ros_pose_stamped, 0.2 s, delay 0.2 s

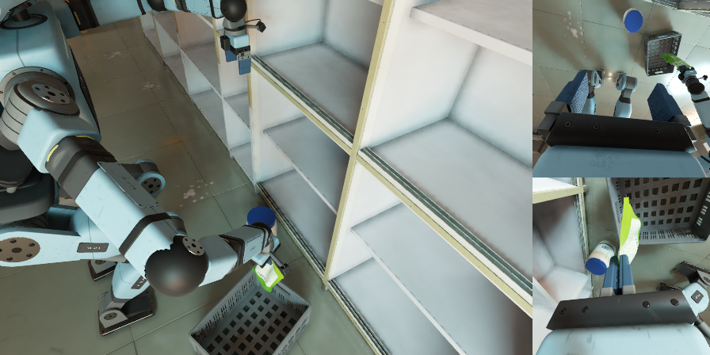R 461 -480 506, 20 8 -98, -90 -37 -21, 1. L 596 -34 960, 0 0 -100, 0 -100 0, 94. Camera 188 -997 1453, 33 63 -70, 88 -48 -1
right_pose: {position: {x: 0.4606, y: -0.4803, z: 0.5059}, orientation: {x: -0.826, y: 0.554, z: -0.060, w: 0.088}}
right_gripper: {position: 0.0014}
left_pose: {position: {x: 0.5965, y: -0.0337, z: 0.9596}, orientation: {x: -1.000, y: 0.000, z: 0.000, w: 0.000}}
left_gripper: {position: 0.0940}

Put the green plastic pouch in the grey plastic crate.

right_pose: {position: {x: 0.4597, y: -0.4801, z: 0.4674}, orientation: {x: -0.826, y: 0.554, z: -0.060, w: 0.088}}
right_gripper: {position: 0.0000}
left_pose: {position: {x: 0.5964, y: -0.0336, z: 0.9213}, orientation: {x: -1.000, y: 0.000, z: 0.000, w: 0.000}}
